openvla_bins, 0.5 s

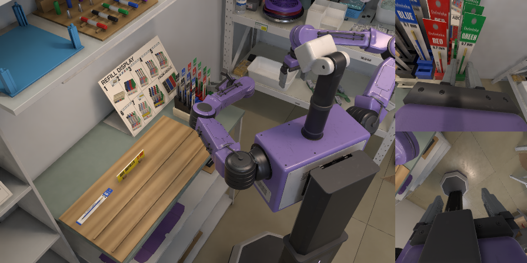R 387 -208 1508, 1 68 73, 90 -32 29, 94. L 64 -216 1763, -70 -11 71, 62 -58 52, 25. Base. Camera 1265, -1 -68 -73

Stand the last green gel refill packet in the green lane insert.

128 128 128 128 128 128 255 128 132 132 128 128 128 86 128 128 128
